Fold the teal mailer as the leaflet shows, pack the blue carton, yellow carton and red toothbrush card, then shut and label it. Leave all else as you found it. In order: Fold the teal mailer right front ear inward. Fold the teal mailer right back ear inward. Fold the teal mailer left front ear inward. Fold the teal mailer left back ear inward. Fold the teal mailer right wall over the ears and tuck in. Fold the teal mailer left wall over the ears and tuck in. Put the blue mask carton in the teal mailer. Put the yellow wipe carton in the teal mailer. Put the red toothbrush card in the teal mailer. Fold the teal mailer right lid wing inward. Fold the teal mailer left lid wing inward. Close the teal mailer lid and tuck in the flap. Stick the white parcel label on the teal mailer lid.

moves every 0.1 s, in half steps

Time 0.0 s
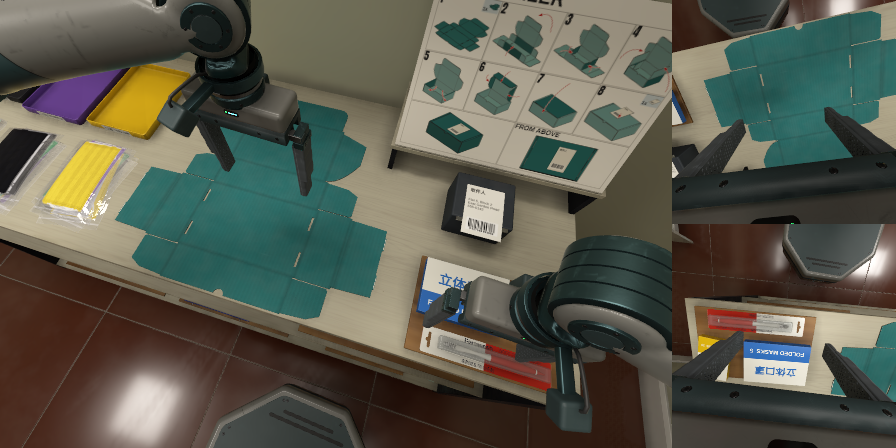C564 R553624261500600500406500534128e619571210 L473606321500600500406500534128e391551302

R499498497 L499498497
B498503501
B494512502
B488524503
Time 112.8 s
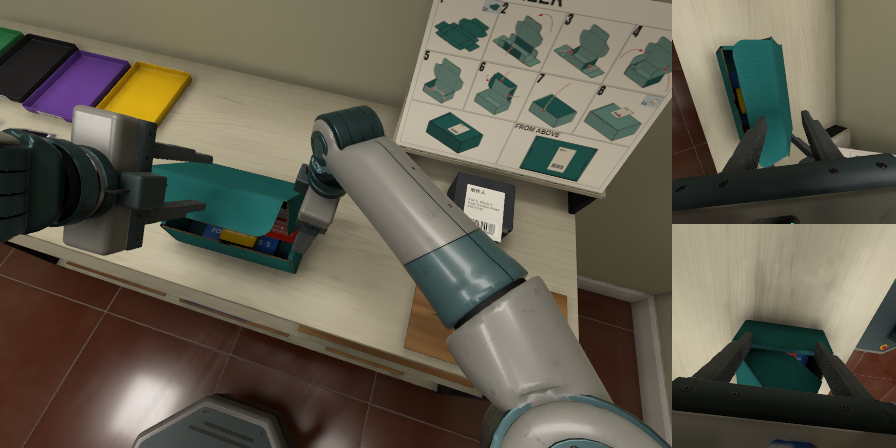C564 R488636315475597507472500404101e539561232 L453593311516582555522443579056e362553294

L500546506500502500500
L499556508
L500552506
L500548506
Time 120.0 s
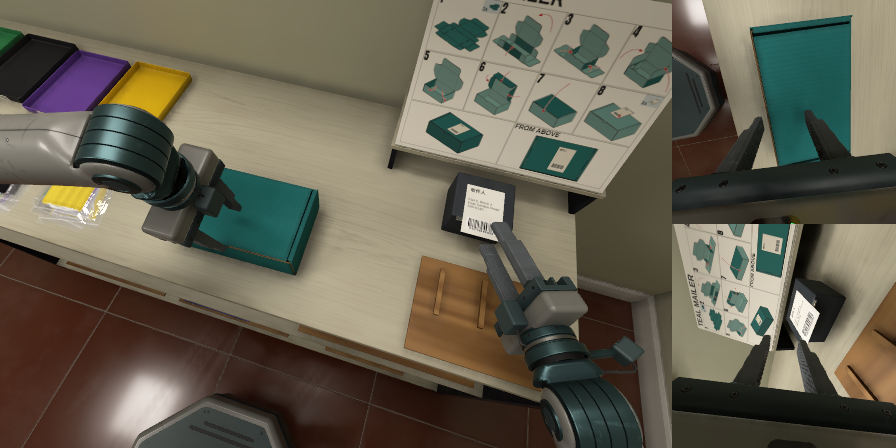C564 R567620302496532595496595468044e572605153 L452627309504599516527484595067e365574299

Re495540509
Re494542511
Re492548510
Re491552514
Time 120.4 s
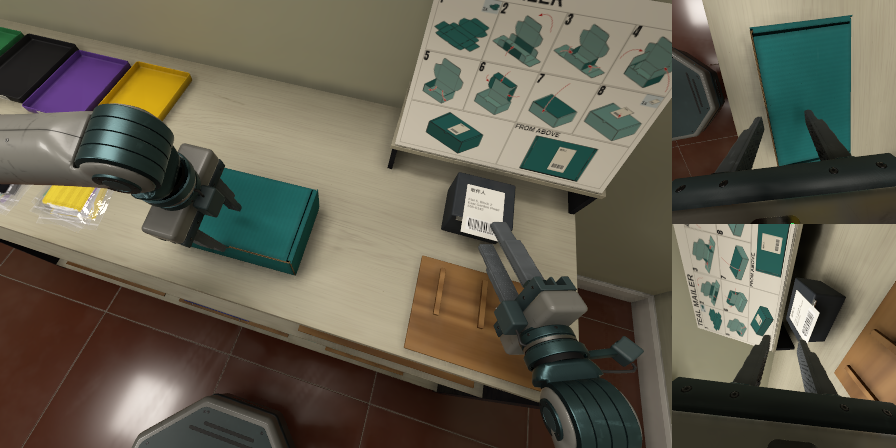C564 R567620302496532595496595468044e571611154 L452627309504599516527484595067e365574299

Re488558515
Re486566516
Re483568522
Re480572525
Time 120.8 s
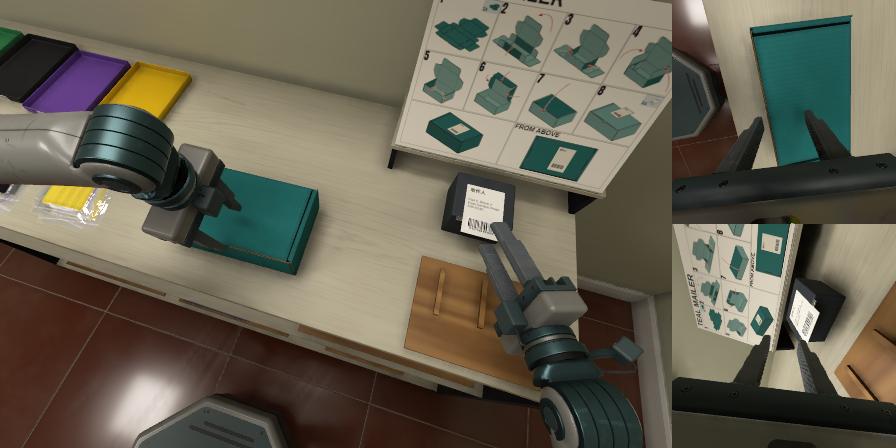C564 R567620302496532595496595468044e569620155 L452627309504599516527484595067e365574299

Re477576528
Re473578533
Re469580538
R499498497500500500495e466582541 L498498499500500500479
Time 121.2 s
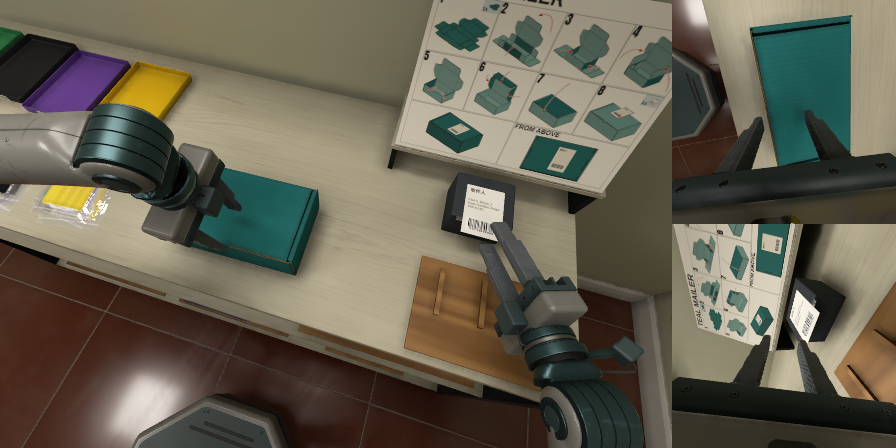C564 R567620302496532595496595468044e566631159 L452627309504599516527484595067e365574299

R514504492504488500500e469570531 L498492516498500499500
R533510485511472500500e476552519 L501484537493500502500
R553514479517458500495e482536519 L505474555490500503477
R563512474522450499500e479536544 L507472567489500502500
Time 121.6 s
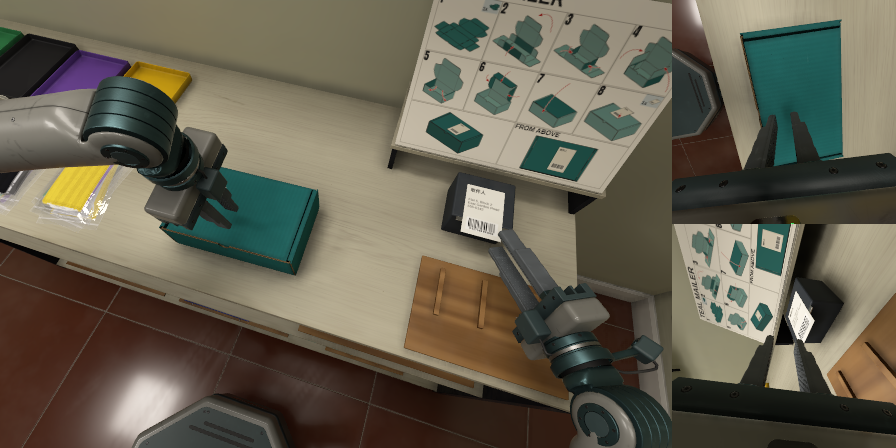C564 R571622300485529595499596470034e562640163 L453625313504599513527487595023e367573299

R566510471524446498500e478530577 L507472573489500502500
R561510469526444499500e483512598 L504472576489500502477
R541504475522456499500e490496584 L505468583488500504500
R522500482 L507466590486500503500
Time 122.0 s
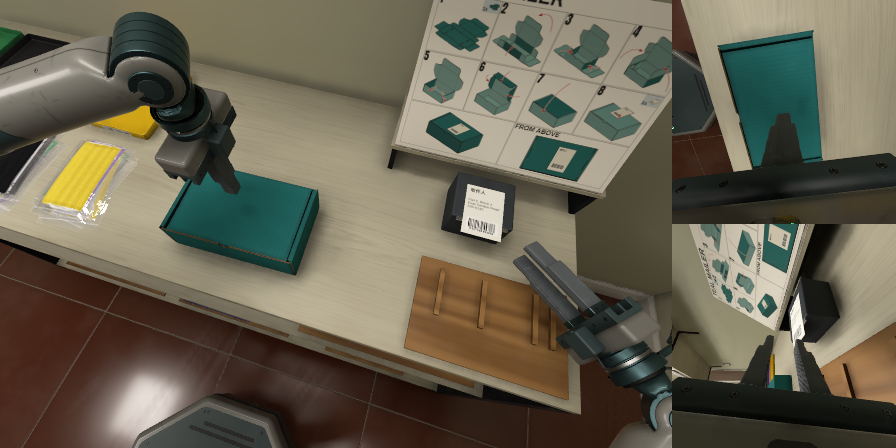C564 R583625296457517589506599484034e559643174 L454621327501600504528496596000e373572298

R506496489507488498500 L506468577488500504500
L503478550
hold
hold
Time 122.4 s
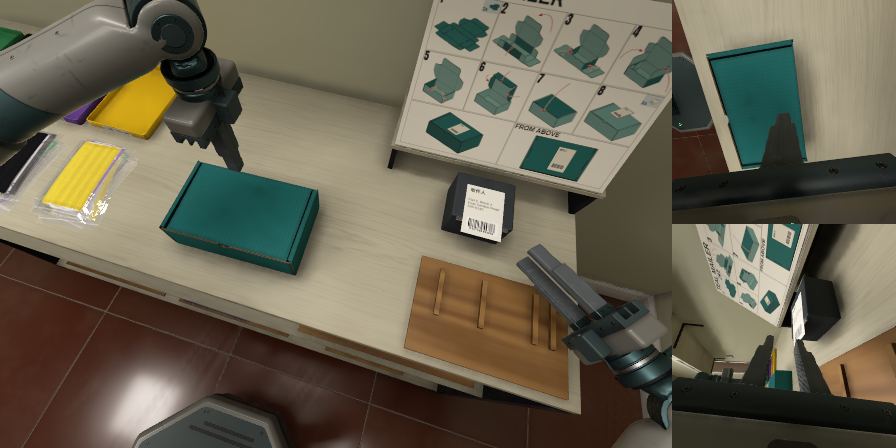C564 R583624295454515588507599486034e559642177 L455618335500600499528501596000e382569295

hold
hold
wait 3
R494496498 L495496496
hold
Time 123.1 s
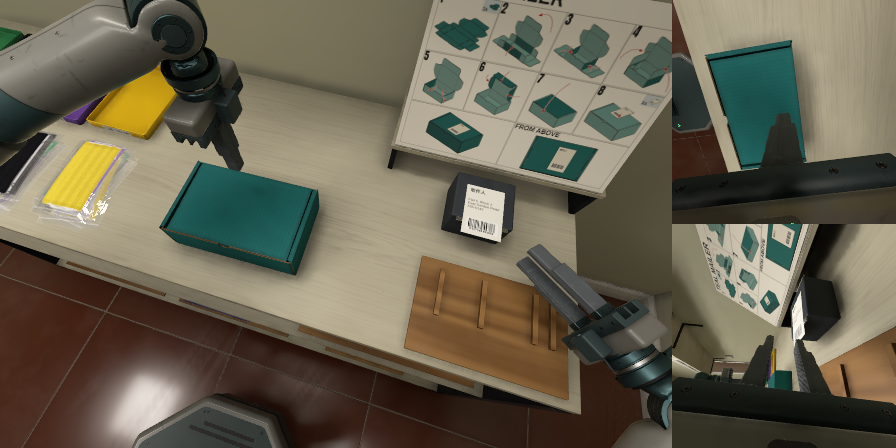C564 R583624295454516588507599486034e559642177 L455617336500600500528500596000e383569294

R494496498
hold
R496496499
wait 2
R488518515500500500497
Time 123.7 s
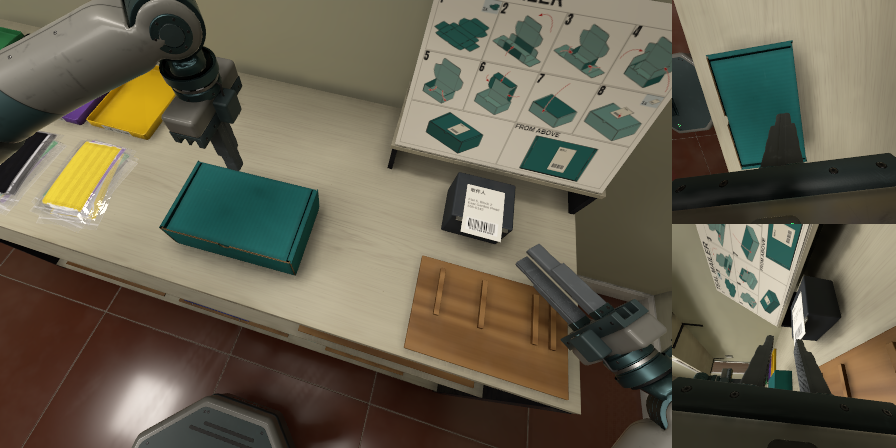C564 R583624295454516588507599486034e559642177 L455617335500600500528500596000e382569295

R481538529
R475552544
R474552548500498500500
R472540547
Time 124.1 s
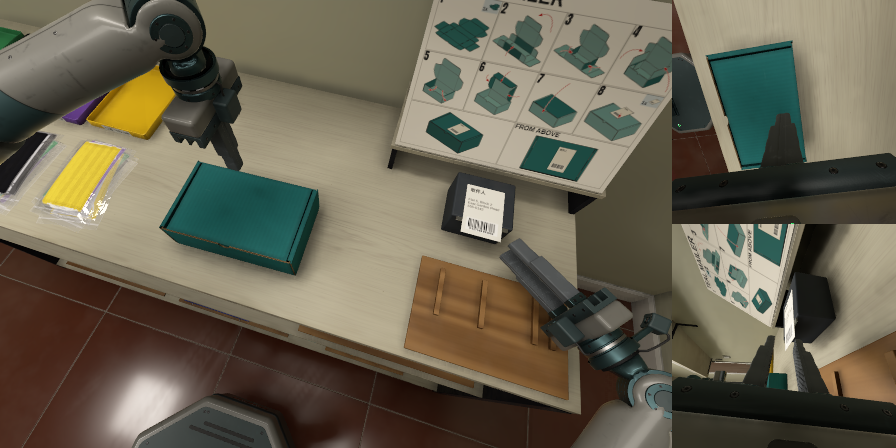C564 R580631300454515587507599486031e556646181 L455617335500600500528500596000e382569295

R472528545
R472516545
R473512543
R480506531
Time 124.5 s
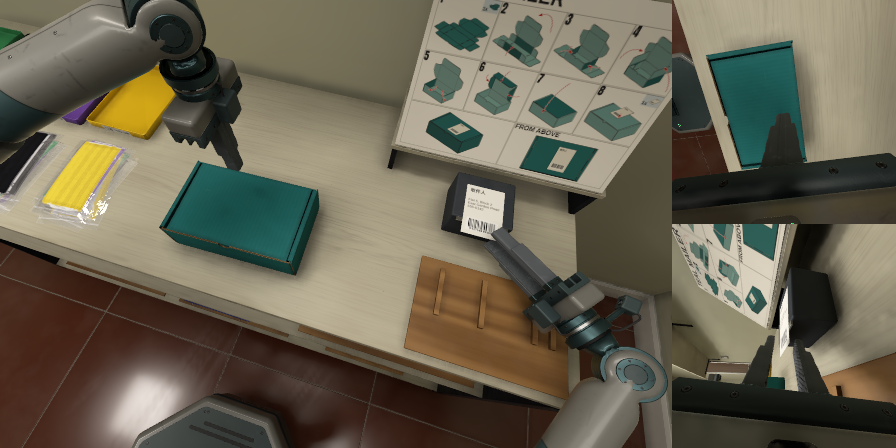C564 R576636309453516587507599486031e554647187 L455617335500600500528500596000e382569295

R487502517
hold
hold
hold
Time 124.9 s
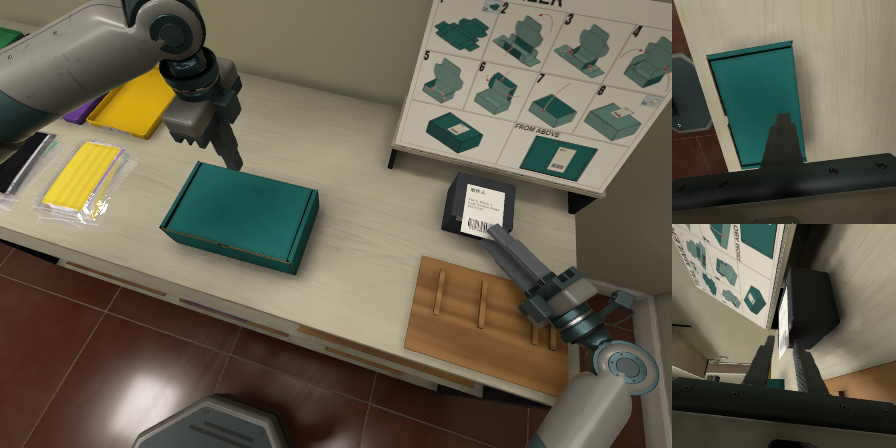C564 R575636310454516587507599486031e553648188 L455617335500600500528500596000e382569295

R498498499501500498469
hold
hold
hold
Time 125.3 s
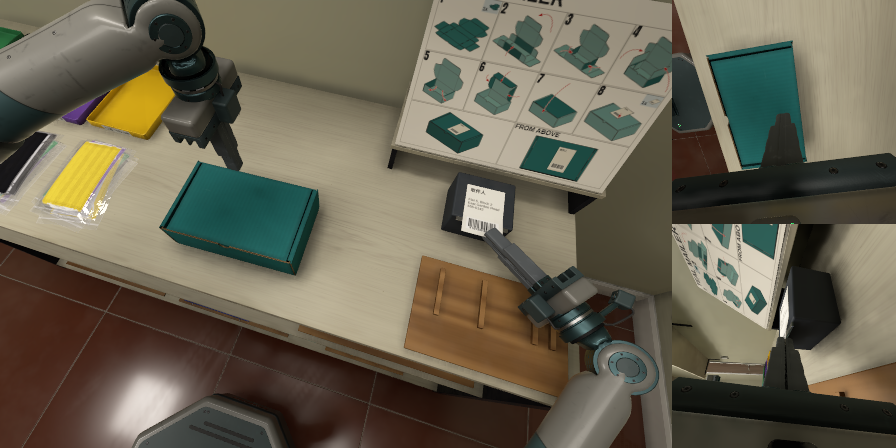C564 R575636310453515587507599487000e553648188 L455617335500600500528500596000e382569295

hold
hold
R499484497
R499466497
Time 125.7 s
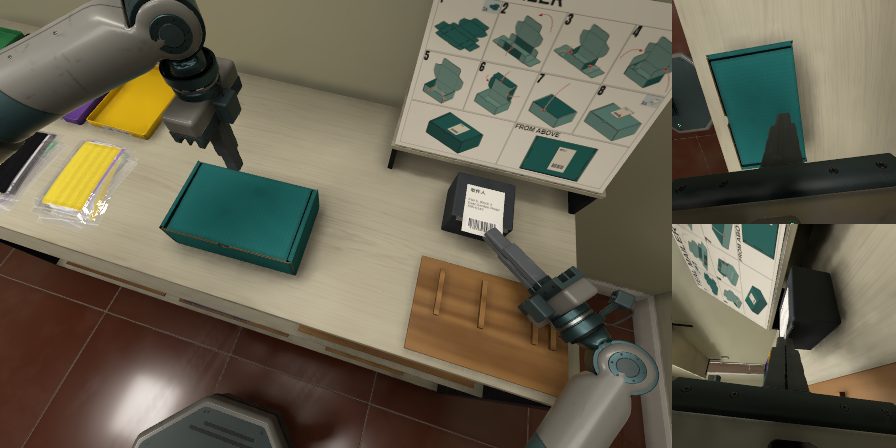C564 R575635310453515587507599487000e553648188 L455617335500600500528500596000e382569295

R500442496
R498424493
R493418491
R483418489e517472494
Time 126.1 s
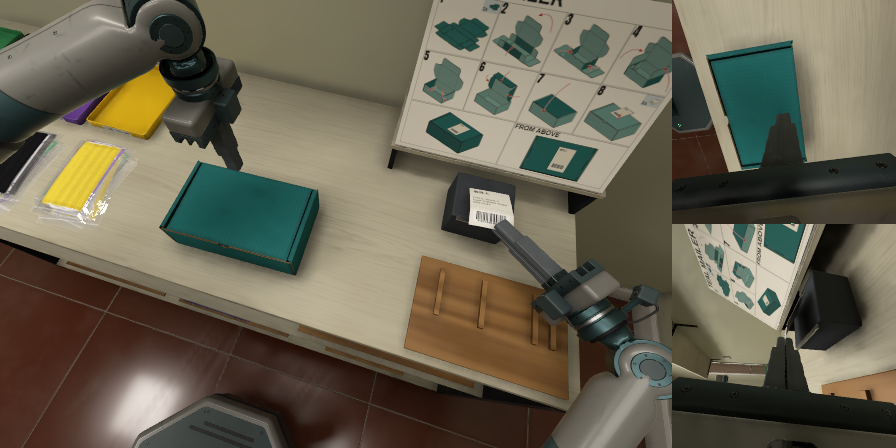C564 R575624309454516587508599486000e555644188 L455617335500600500528500596000e382569295

R454434491
R420452496
R389472499
R369482502
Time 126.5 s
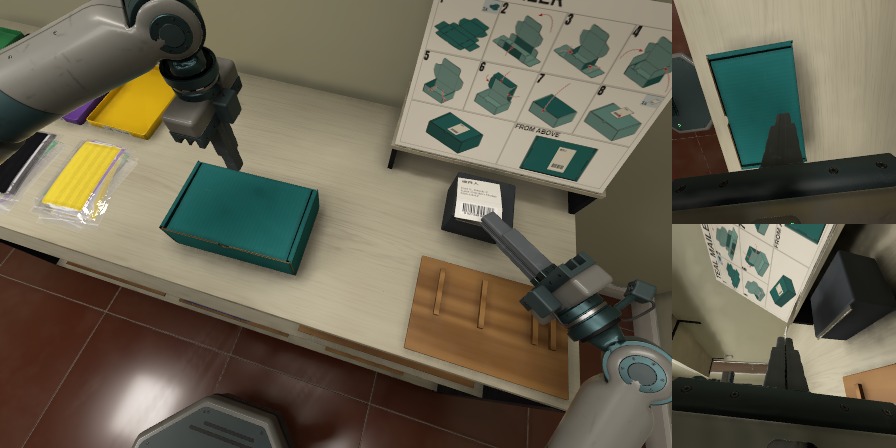C564 R563617309454516587508599486000e556644185 L455617335500600500528500596000e382569295

R358490503
R352494502
R349494504
R349496504
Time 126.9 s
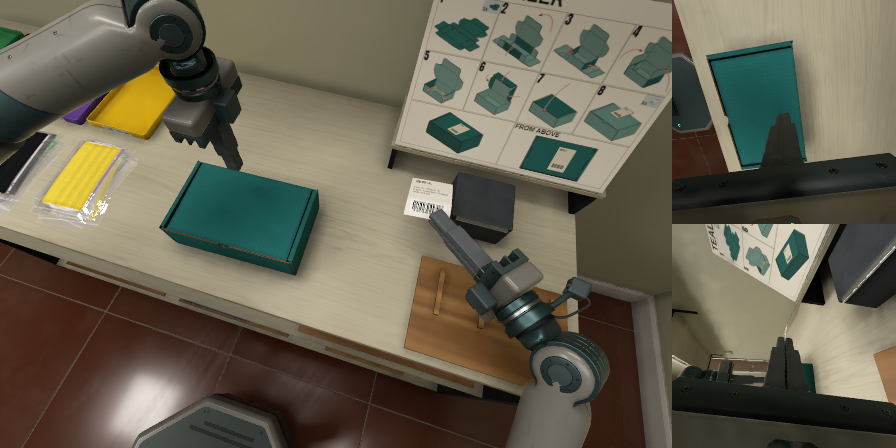C564 R543617310454516587508599486000e553650182 L455617335500600500528500596000e382569295

R351496504502496501500
R351496504
R351496504
R352494502
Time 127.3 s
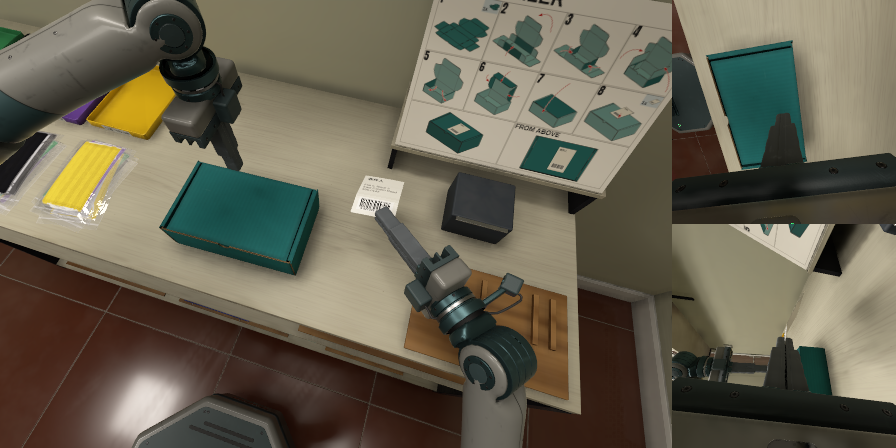C564 R517617311453516587508599486000e549655183 L455617335500600500528500596000e382569295

R352494502
R352494502
R351494504500498500500
R351496504e439536565
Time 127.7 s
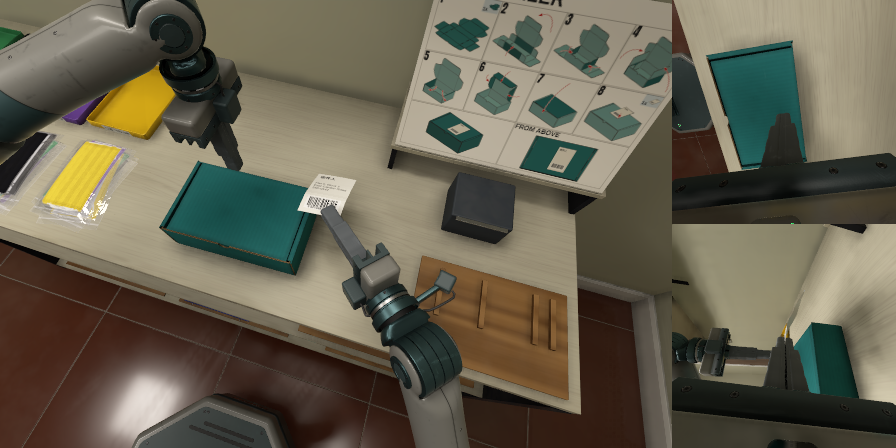C564 R497616312453516587508599486000e544659189 L455617335500600500528500596000e382569294

R351494504e428540572 L504498495
R351494504e419542574 L514498492
R354496503e414540575 L521498491
R360500503500498500500e414536570 L523498489
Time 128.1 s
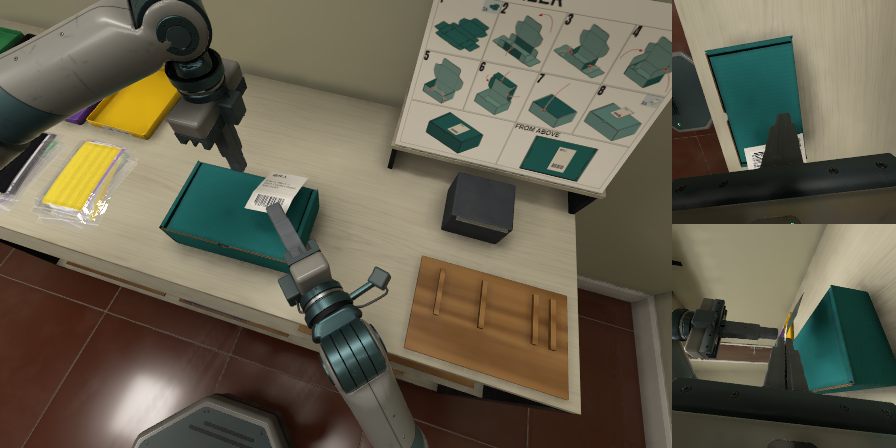C564 R472616313452516587508599486000e532666200 L457617335500600500528500596000e384569294

R390514502 L522498491
R425528500 L521498491
R460528498 L515498493
hold
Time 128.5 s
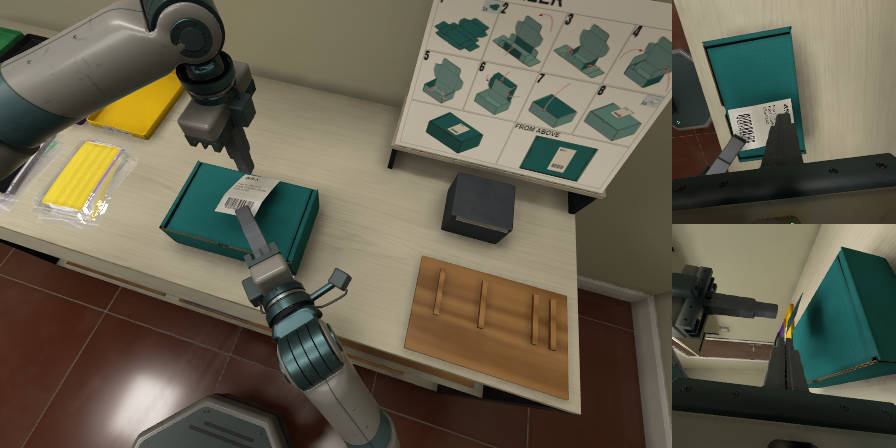C564 R460620313452516586508599486000e523671205 L461617334500600500528500596000e388569292

hold
hold
hold
hold
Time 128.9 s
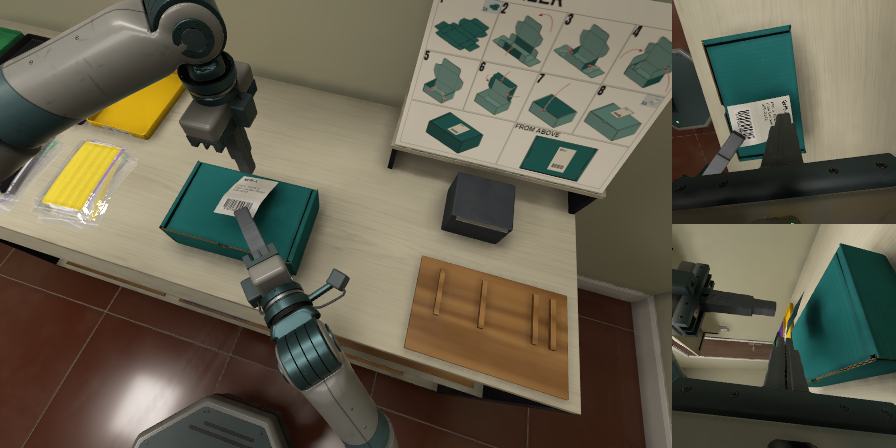C564 R460620313452516586508599486000e522671205 L461617334500600500528500596000e389569292

L497498497500498500500
hold
R498506499 L497504497
R498518499 L498514495
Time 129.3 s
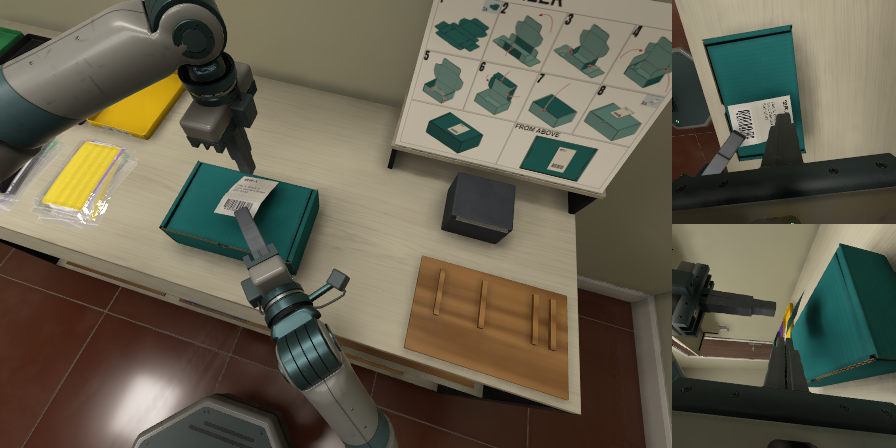C564 R460621313452516586508599486000e522671205 L461618333500600500527500596000e389569292

R497530497 L496524492
R495534492 L497530490
R493534489 L496542492
R494532487 L500560494
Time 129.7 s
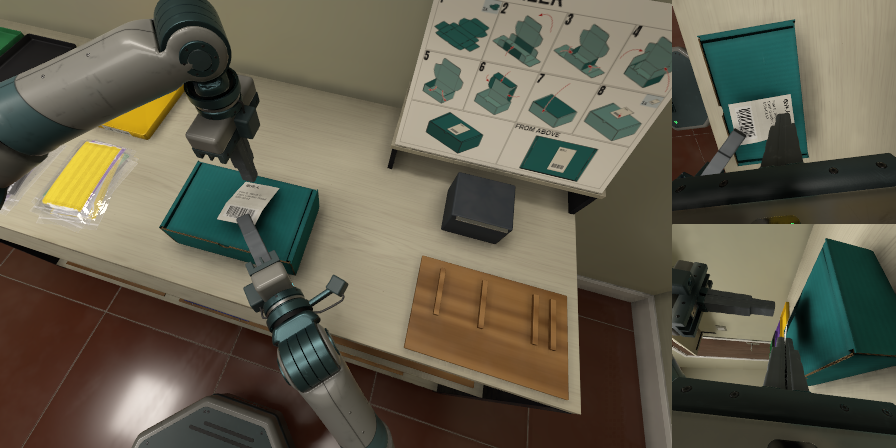C564 R459626312452516586508599486000e522674201 L461623332500600500527500596000e387572294

R495522490e491518478 L501570496
R496514492 L503570497
L503558497
L500546496
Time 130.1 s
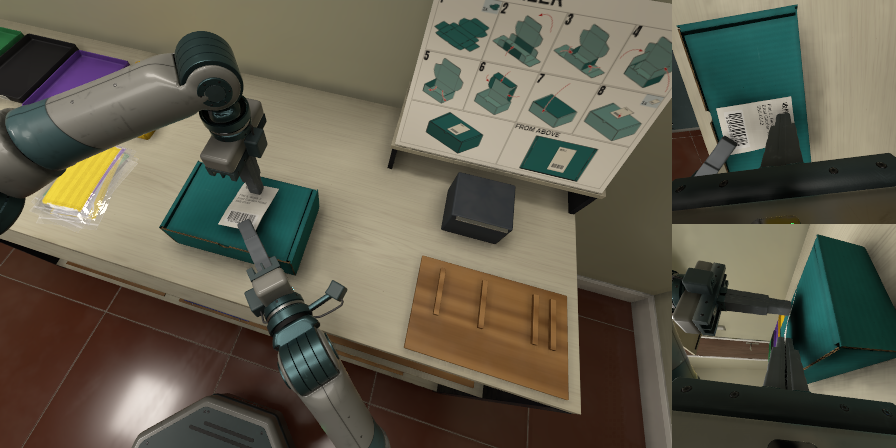C564 R459629311452516586508599486000e521676198 L462634332500600500527500596000e386579295

L499530497
L499518497
hold
L498516499
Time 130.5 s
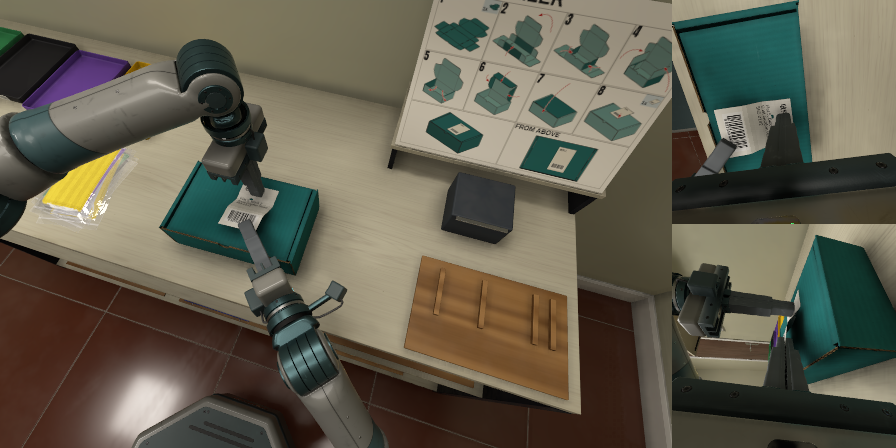C564 R459629311452516586508599486000e520676198 L462635332500600500527500596000e386580295

hold
hold
R498498499500500500500
hold
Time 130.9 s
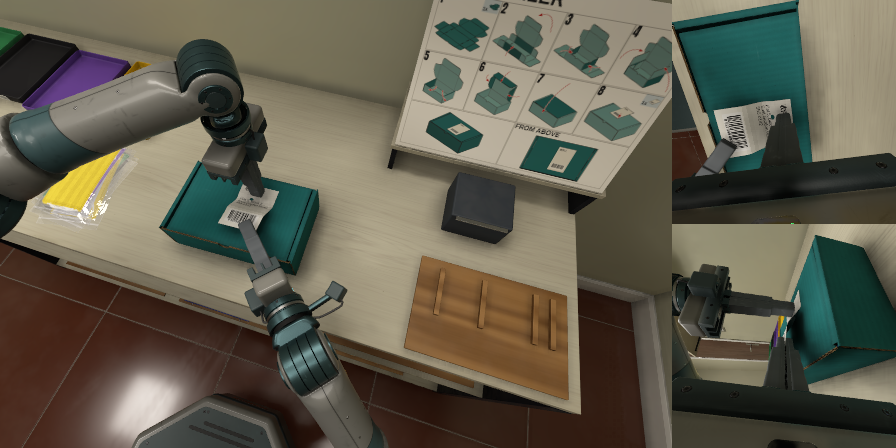C564 R459629311452516587507599486000e520676198 L462635332500600500527500596000e386580295

hold
hold
R498500499500500500500
hold
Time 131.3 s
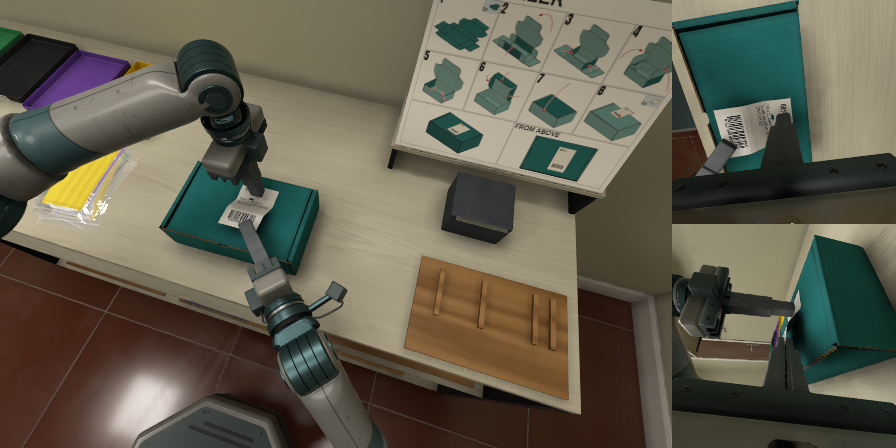C564 R459629311452515587506599486000e520676198 L462635332500600500527500596000e386580295

hold
hold
hold
R498498499499500497510
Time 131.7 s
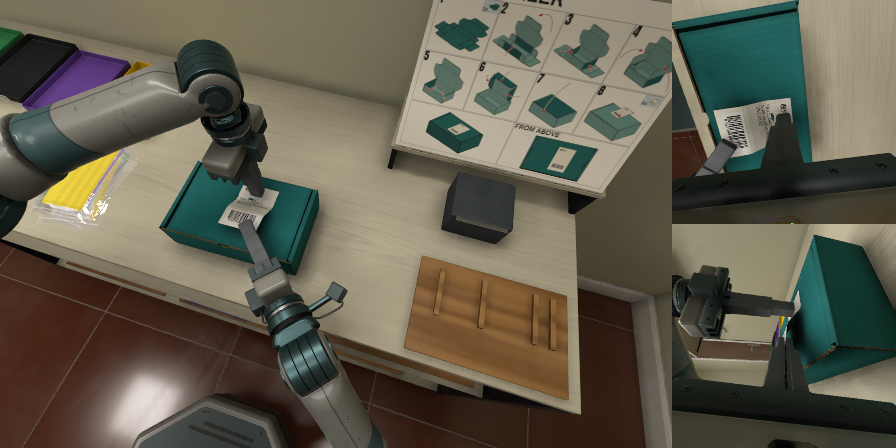C564 R459629311452515587506599486000e519677197 L462635332500600500527500596000e386580295

R498498499499500497509
hold
hold
R504496489501498498500
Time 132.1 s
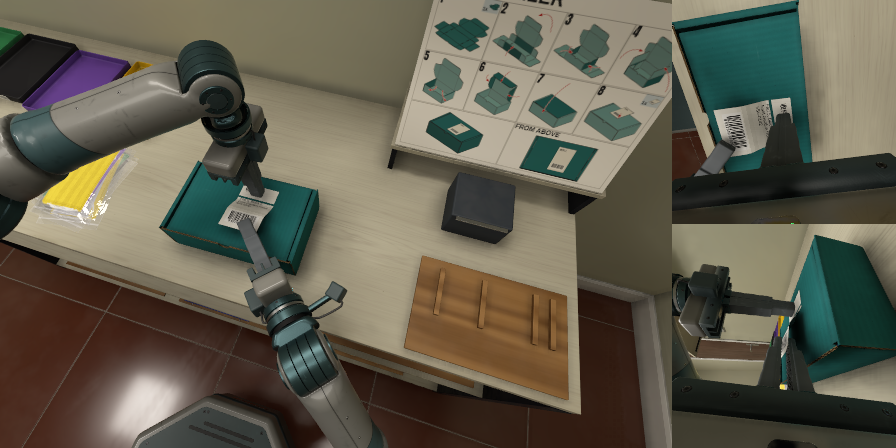C564 R459629311453516587507599486009e520676198 L462635332500600500527500596000e386580295

R514492467
R530486447501498498504
R548480435
R565472435500500500511e566474437 L497502497
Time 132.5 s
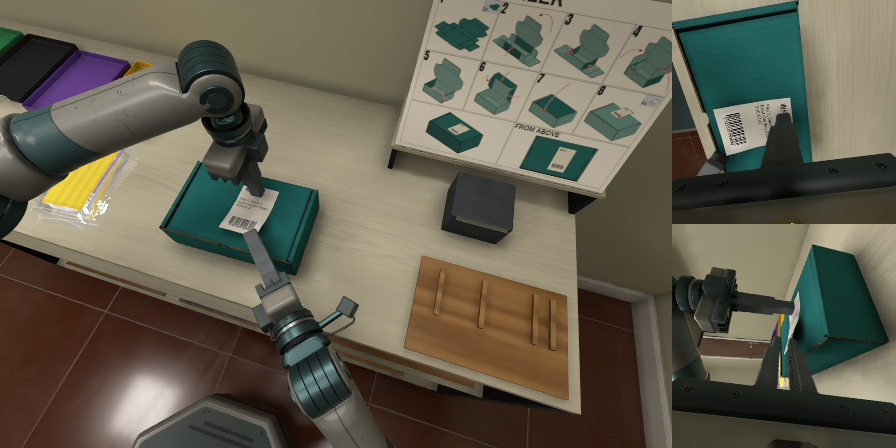C564 R465627303452516586508599486021e525675193 L462635332500600500527500596000e386580295

R581464438e577462431 L496482492
R593456439500500500509e588450424 L490472475
R601450440e593438417 L482468444
R603448436503498499510e590432412 L478480432
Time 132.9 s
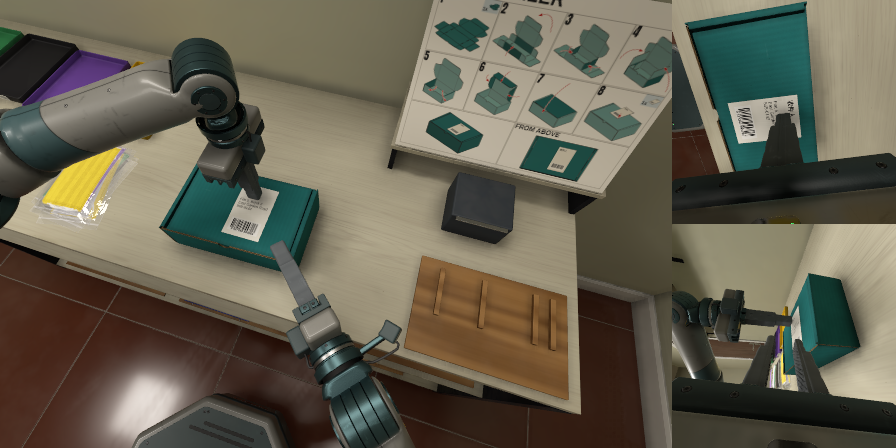C564 R480621294452516586507599486040e539668181 L461632328500600500527500596000e384579296

R602450438e584430406 L480504444
R587458449e564440419 L487524465
R557472468500500500500e539460448 L493534485
Re517480477 L496530492
